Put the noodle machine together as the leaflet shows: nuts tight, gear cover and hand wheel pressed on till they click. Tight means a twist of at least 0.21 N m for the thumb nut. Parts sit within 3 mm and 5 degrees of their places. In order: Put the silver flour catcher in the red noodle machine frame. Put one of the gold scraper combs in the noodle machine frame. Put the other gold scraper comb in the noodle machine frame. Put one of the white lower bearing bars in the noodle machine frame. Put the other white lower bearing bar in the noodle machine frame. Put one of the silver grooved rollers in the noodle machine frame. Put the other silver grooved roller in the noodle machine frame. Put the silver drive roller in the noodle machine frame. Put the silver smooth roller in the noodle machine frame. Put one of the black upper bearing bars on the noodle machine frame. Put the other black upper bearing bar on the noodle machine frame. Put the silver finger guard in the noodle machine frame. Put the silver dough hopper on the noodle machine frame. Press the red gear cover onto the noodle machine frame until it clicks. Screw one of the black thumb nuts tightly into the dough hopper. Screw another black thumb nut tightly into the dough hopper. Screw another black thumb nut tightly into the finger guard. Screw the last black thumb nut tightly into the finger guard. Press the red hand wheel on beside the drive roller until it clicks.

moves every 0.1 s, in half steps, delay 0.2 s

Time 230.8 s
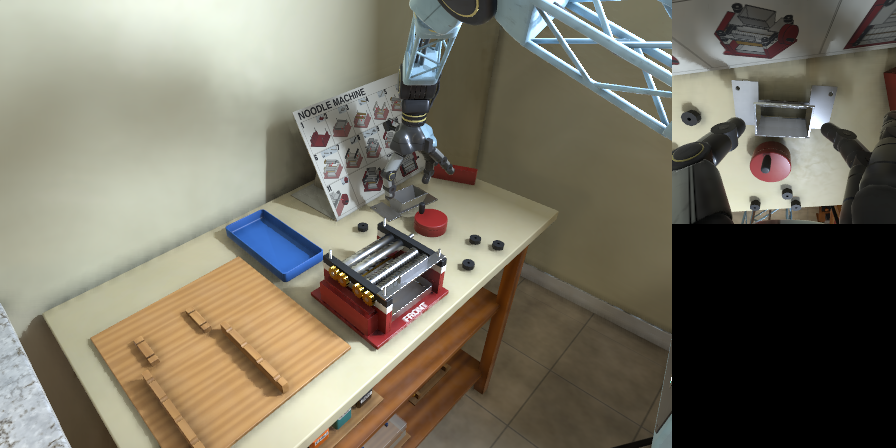C537 R545664514500600500581500559104t500435676i530625657m500562678r470625657e550525421

R500528500
R500534500
R502532500
R502524500
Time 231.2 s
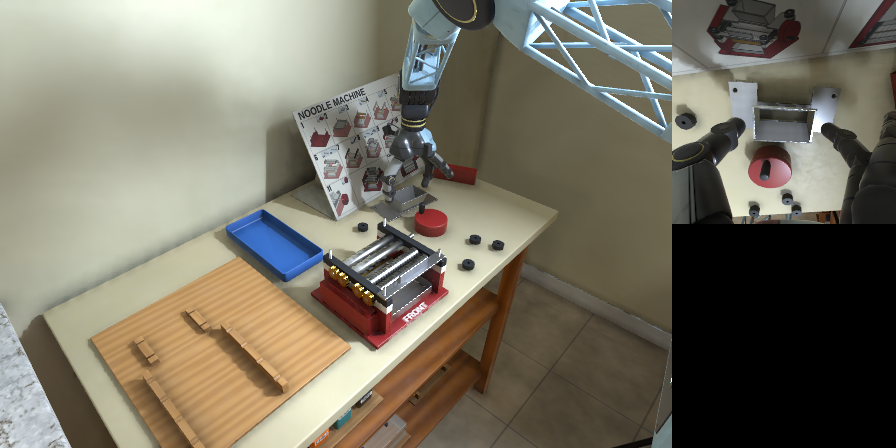C537 R545669514500600500581500559104t500435676i530625657m500562678r470625657e550528422

R500514500500500500500
hold
hold
R500500498
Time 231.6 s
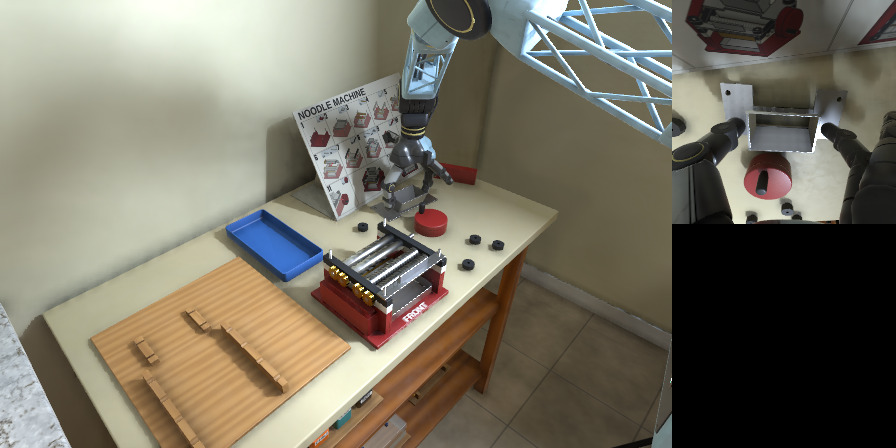C537 R545673514500600500581500559104t500435676i530625657m500562678r470625657e550531423

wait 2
R500500500t500501500m500498500
R500502500t500504500m500495500
R500500500
Rt500504500m500495500
Rt500503500m500495500
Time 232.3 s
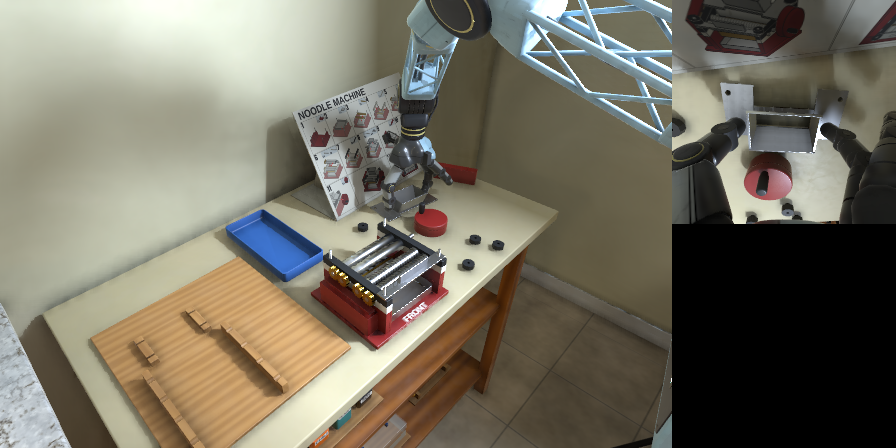C537 R545673514500600500581500559100t500436676i530625657m500559678r470625657e550531423

Rt500503500m500495500
Rt500503500m500495500
Rt500504500m500495500
Rm500499500
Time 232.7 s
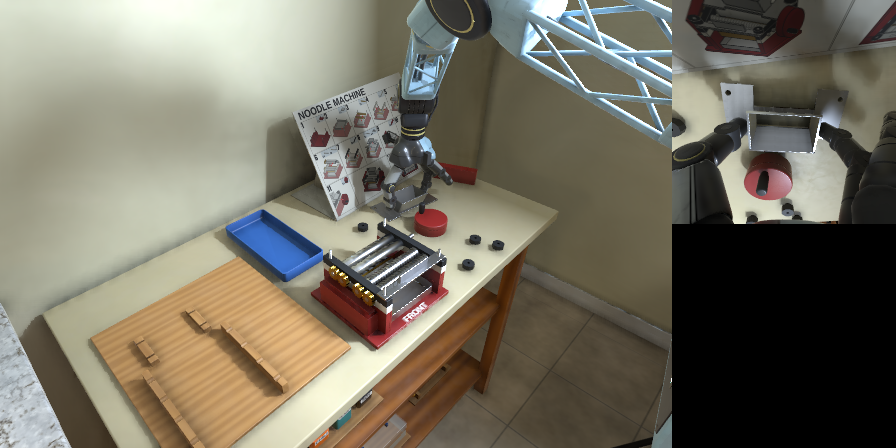C537 R545673514500600500581500559091t500440676i530625657m500554678r470625657e550531423

R500498500t500504500m500501500
R500496500t500504500i500498502m500491499r500498502
R500490500t500510500i500493506m500481498r500493506
R500478498t500515499m500472496
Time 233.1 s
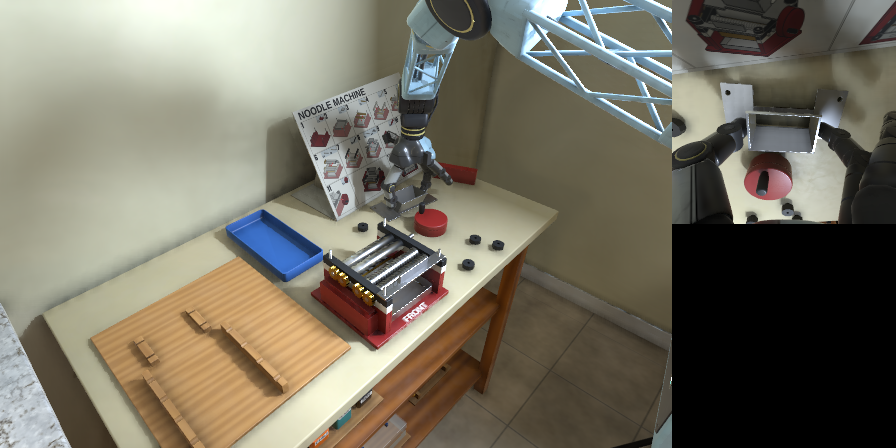C537 R545673514500600500581500559087t500442676i530625657m500553678r470624657e550530423

R500464496t500516499i500492506m500475496r500492506
R497450486500498500500t500518499i500492506m500474496r500492506
R491442471i500492506r500492506e492456465
R483436450500498500500i500492505r500492505
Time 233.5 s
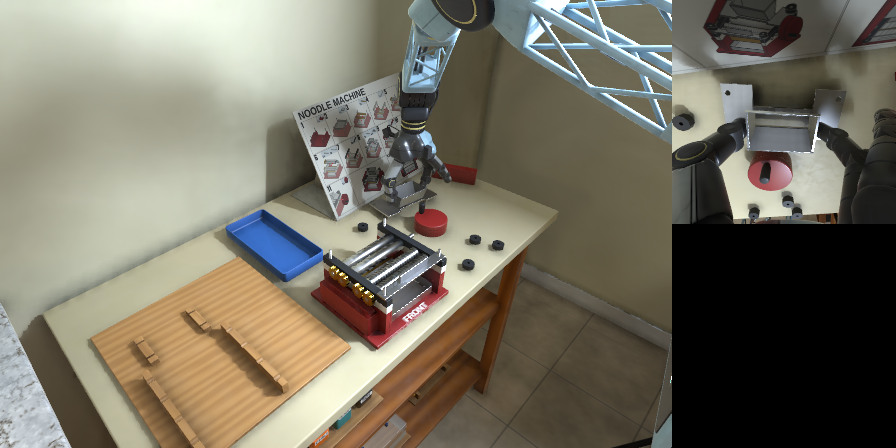C537 R545666512500600500580500560084t500442676i530615665m500550678r470615665e550525421

R474440430500496500500i500492505r500492505
R471442415i500492505r500492505
R468444407498496498500i500492505r500492505
R465444403498496498500i500492504r500493504
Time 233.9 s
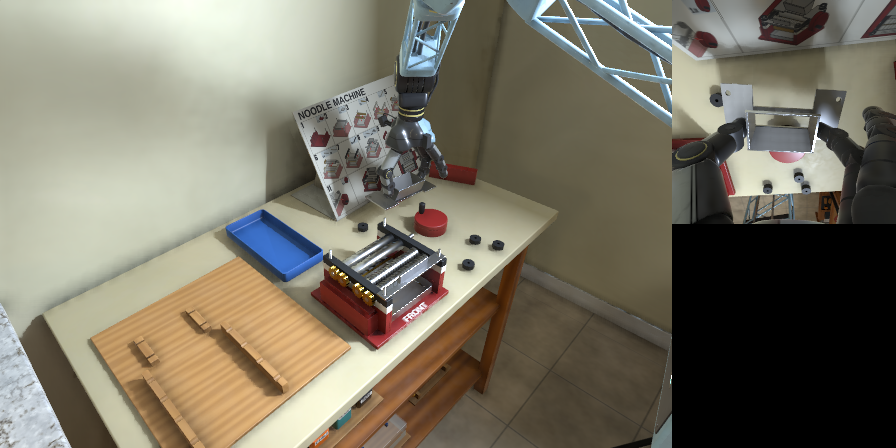C537 R540653499500600501579500561084t500443676i530606671m500550678r470606671e548511408

R465444401498494500500e493440414
R465444401e497442412
R465444401498496498500i500496501r500498501
R465442403500496498500
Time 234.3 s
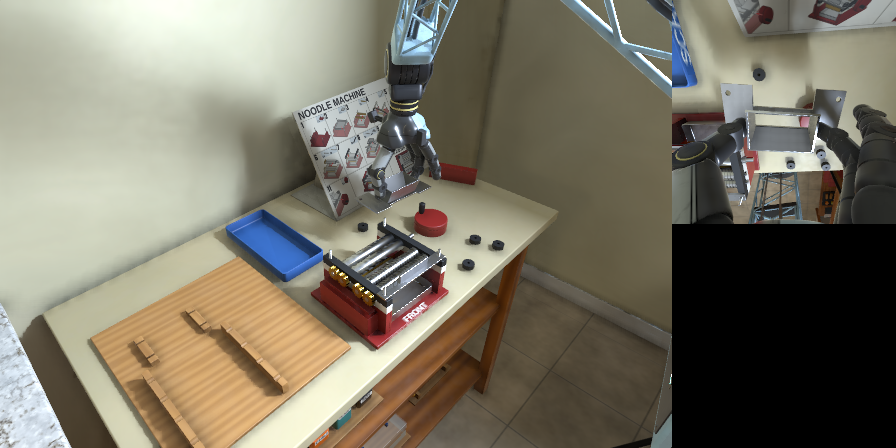C537 R533642478499600501577500564084t500443676i530598675m500550678r470599675e547498390

R465444403500494498500
R465444403
R465446403498496500500
R466452407498494500500
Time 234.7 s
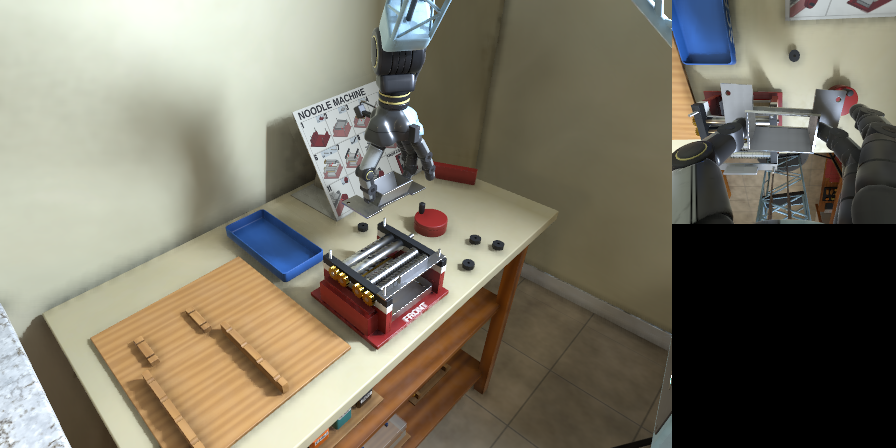C537 R525630457500600501575499566084t500443676i530594676m500550678r470598675e550486371

R471462415
R475488432498496498500e503486449
R481518452
R489548473
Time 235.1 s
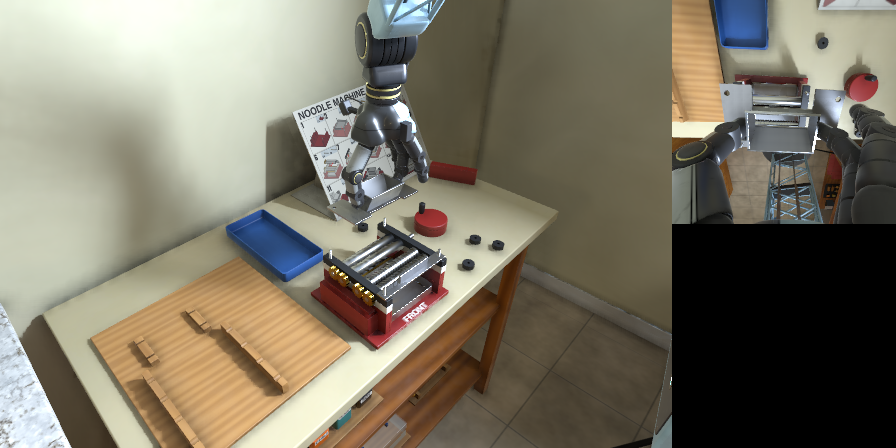C537 R519622440500600501573500568084t500443676i530594676m500550678r470598675e553478357

R497566488
R500566496
R500554498
R500534500
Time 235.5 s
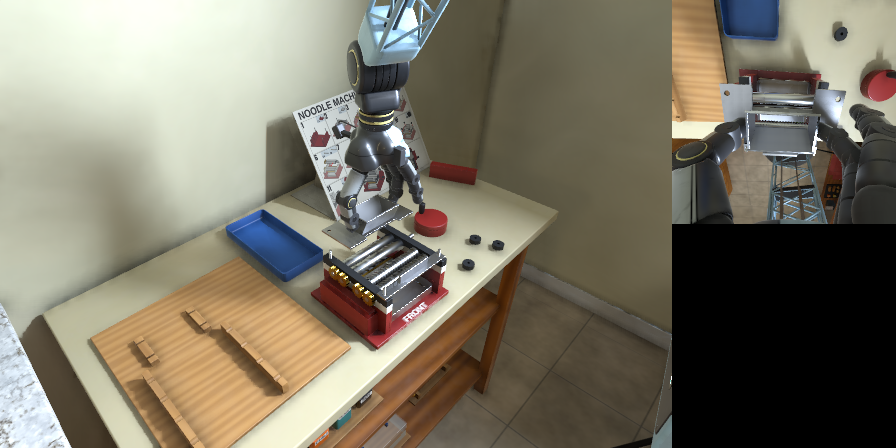C537 R517635436500600500573500569084t500443676i530594676m500550678r470598675e548484359

R502516500
R500504502
R500500500
hold
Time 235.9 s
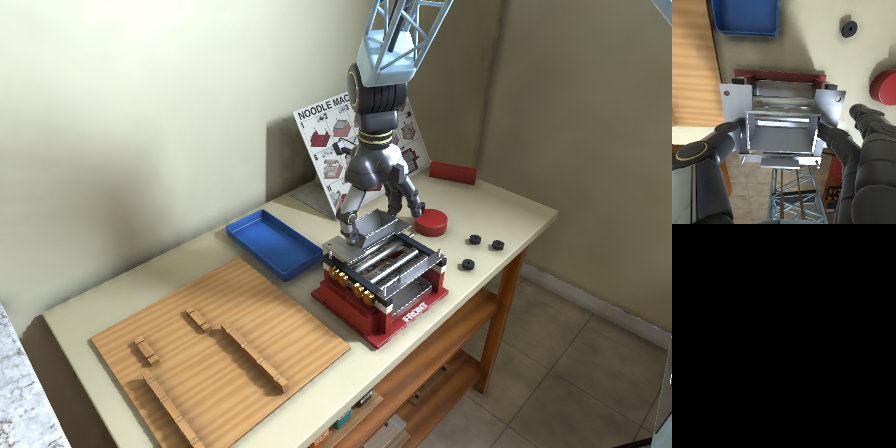C537 R517640436500600500573500569084t500443676i530594676m500550678r470598675e546486361

hold
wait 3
R502502500502500502500
R502506502504500502500
R502508502506500501500
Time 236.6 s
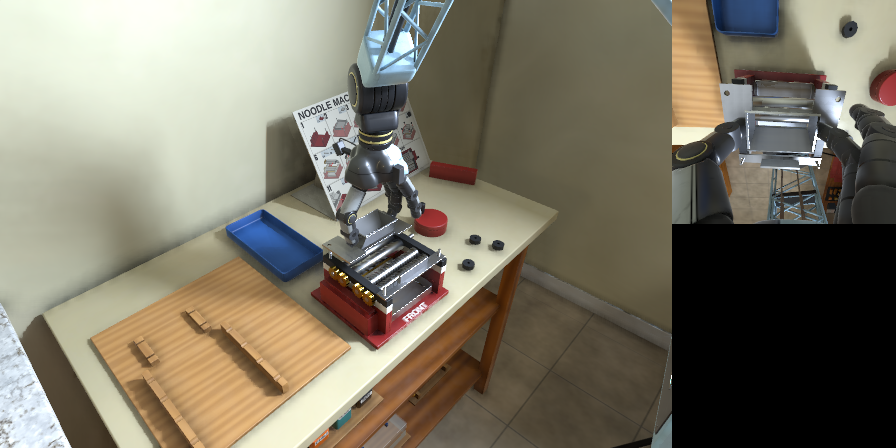C537 R517640436500600501573500569084t500443676i530594676m500550678r470598675e546486361

R500508500
R500506498
R502506500
R502508502
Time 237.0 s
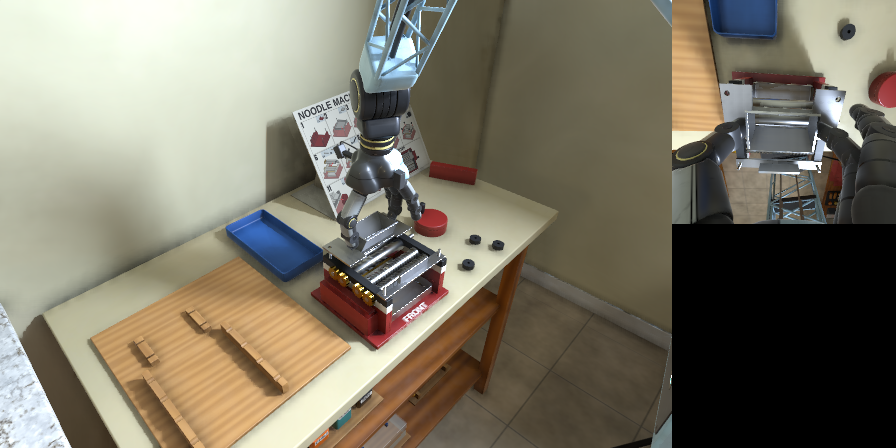C537 R517642436499600503573498569084t500443676i530594676m500550678r470598675e546486360

R500510500
R500510500
R500510500
R502510500
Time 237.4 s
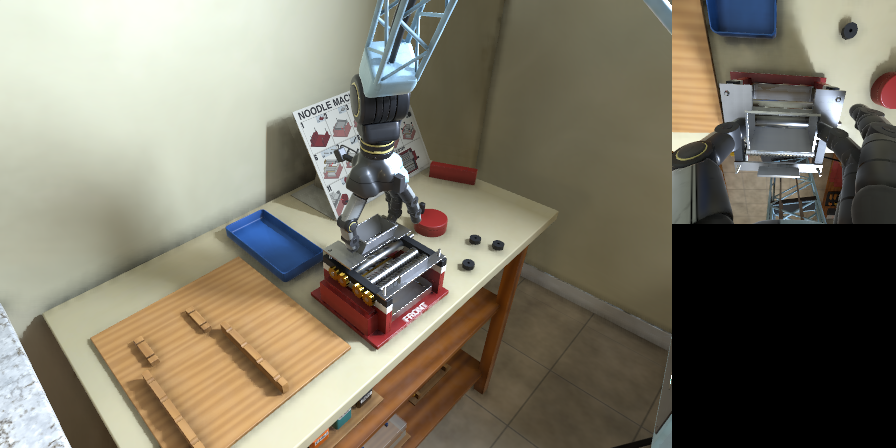C537 R517644436499600503572498569084t500443676i530594676m500550678r470598675e545488361

R500512500
R500512500
R500510500
hold
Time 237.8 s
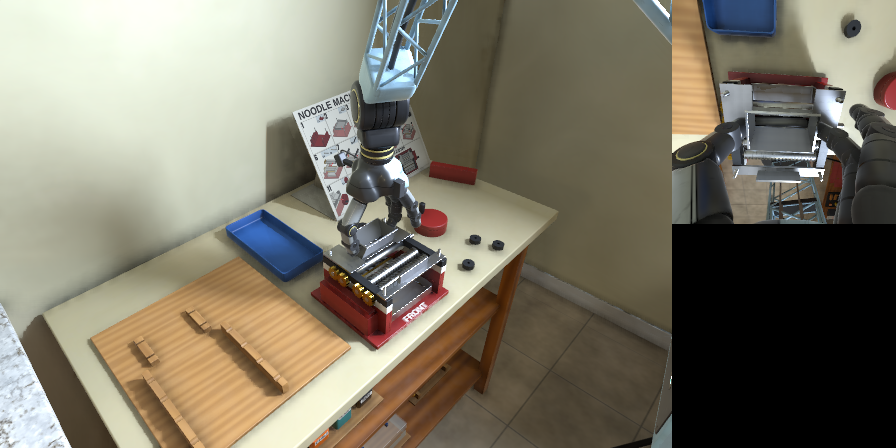C537 R518647436499600503572498569084t500443676i530594676m500550678r470598675e544489362

R500498500
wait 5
R502500500t500515499m500479497
R502502500t500505500m500492500
Rt500499500m500500501
R500500500m500501500
Rt500499500
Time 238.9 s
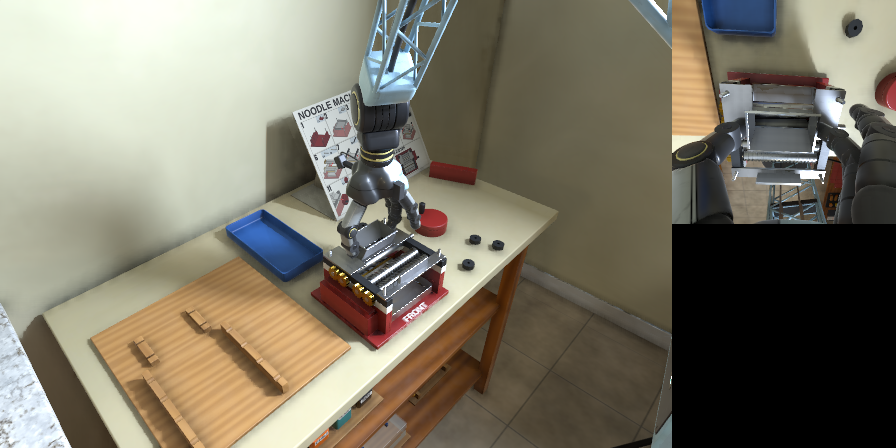C537 R518647436499600503573498569085t500442676i530594676m500550678r470598675e544489363

Rm500500499
R500496500t500497501i500502499m500502500r500502499
R500488500t500489501i500510495m500508500r500509495
R502472500t500482500i500516491m500516500r500516491
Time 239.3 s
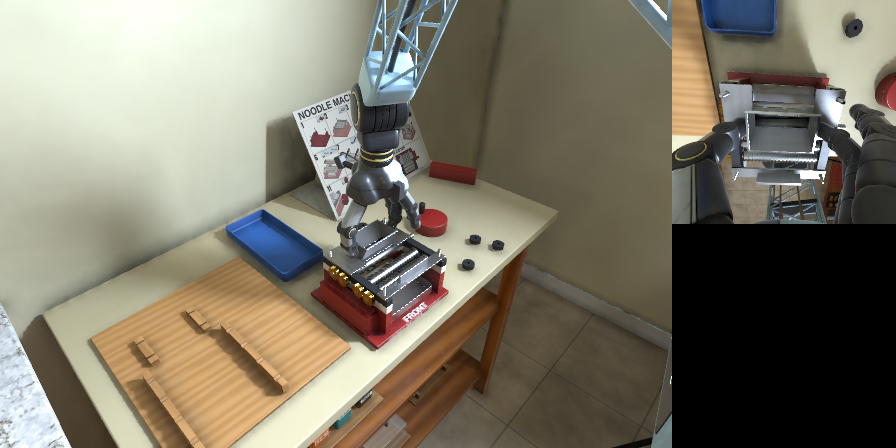C537 R518647436499600503573498569089t500440676i530594676m500553678r470598675e544489363

R502458502t500480500i500521488m500520500r500519487
R502446504500498500500t500484500i500516490m500518500r500516488
R505440512500494500500t500485500i500511493m500514500
R517452530500484498500t500492501i500509493m500511500r500507494
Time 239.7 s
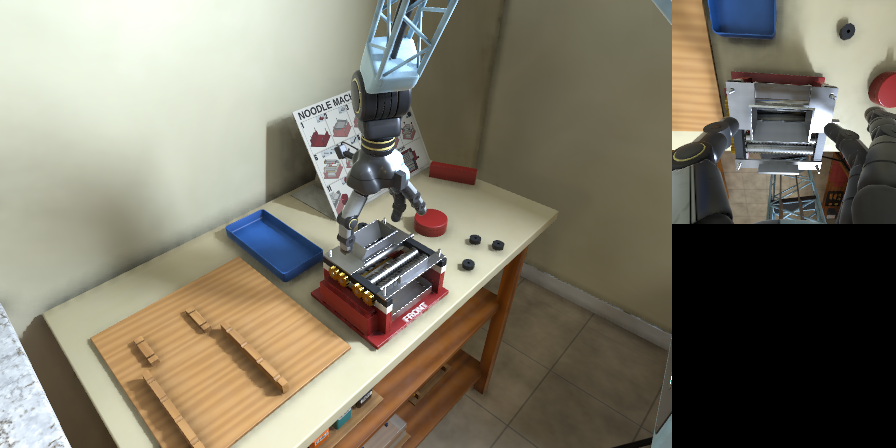C537 R518639436499600504572498569130t500420677i530615664m500573678r470617663e547485360

R530470553500474498500t500496500m500511499
R542496576498464498500t500495499m500508500r500503497
R550512591498456498500i500502498
R555524597498452498500
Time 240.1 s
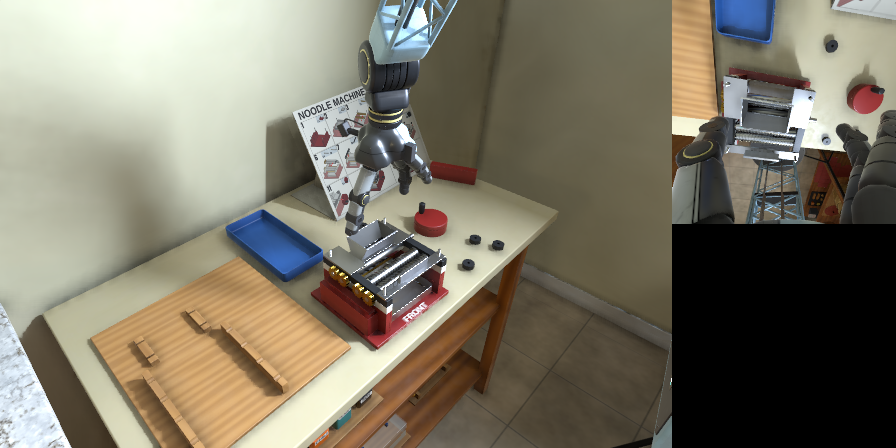C537 R524632446499600503558498581152t500411677i530624658m500587678r470623658e553481367

R555526597500452498500e518522593
R557528597500450500500e522524592
R557528600500448500500
R562530606500448498500
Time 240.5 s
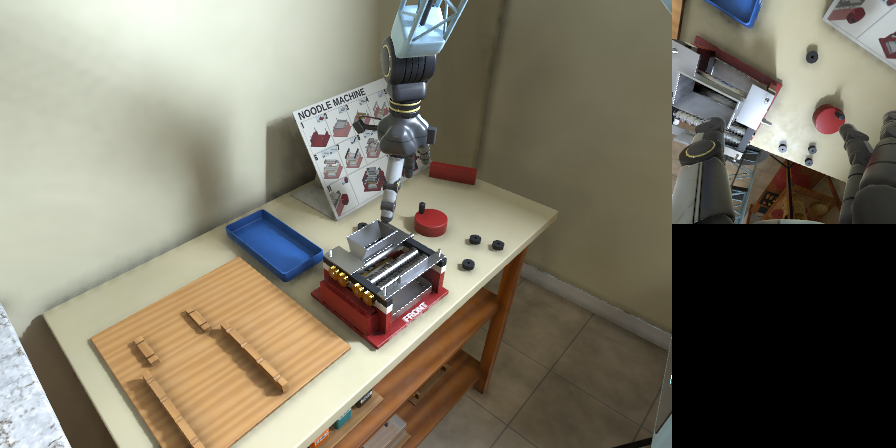C537 R534637464500600502530498595152t500407676i530625657m500589678r470624657e556484382

R562532608502448498500
R562532608506446495500t500501500
R562530608511444493500t500502500
R560532606515446490500t500502500
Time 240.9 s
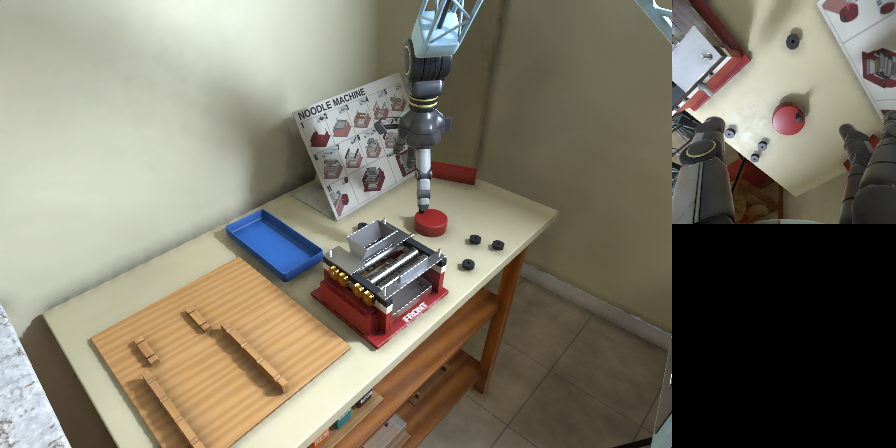C537 R548644490502600502485498599152t500407676i530625657m500589678r470624657e564493408

R560532606521446486500
R562532606522446482500
R562530606524446479500
R560530606524446477500
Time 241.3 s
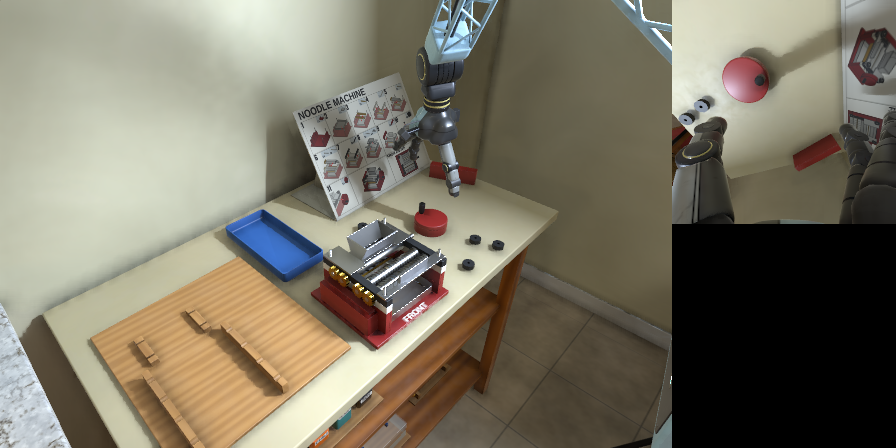C537 R562651513508598516446491584152t500409676i530625657m500589678r470624657e569501420

R557532604522446476500
R555530599520450476500
R550526589518458476500
R538520568516468480500
